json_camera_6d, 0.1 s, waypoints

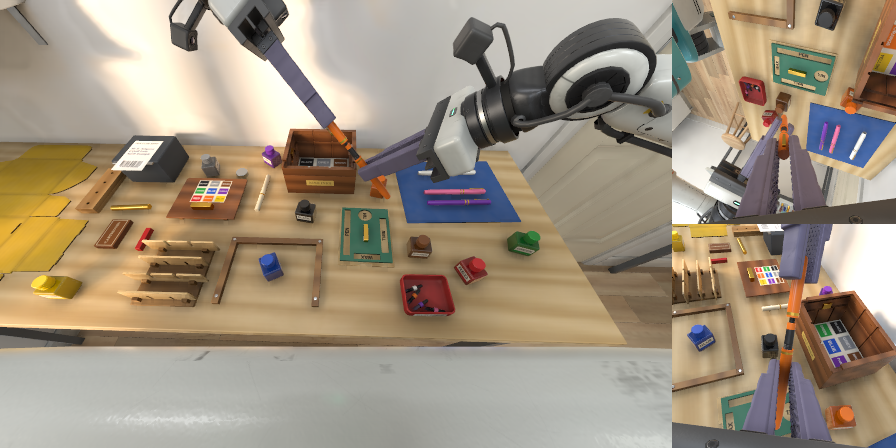R 59 -96 393, -64 15 75, 42 -75 51, 12. L -17 -168 351, 64 65 42, -7 -49 87, 13. Base. Head 0 56. Camera 453, 0 -56 -83
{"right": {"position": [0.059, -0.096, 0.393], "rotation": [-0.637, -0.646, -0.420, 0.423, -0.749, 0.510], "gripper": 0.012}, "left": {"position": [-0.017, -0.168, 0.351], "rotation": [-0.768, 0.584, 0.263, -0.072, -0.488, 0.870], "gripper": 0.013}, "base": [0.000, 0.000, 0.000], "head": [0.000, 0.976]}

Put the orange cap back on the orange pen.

{"right": {"position": [0.059, -0.096, 0.393], "rotation": [-0.642, -0.643, -0.417, 0.422, -0.751, 0.508], "gripper": 0.000}, "left": {"position": [-0.015, -0.166, 0.352], "rotation": [-0.773, 0.576, 0.267, -0.070, -0.495, 0.866], "gripper": 0.000}, "base": [0.000, 0.000, 0.000], "head": [-0.002, 0.976]}
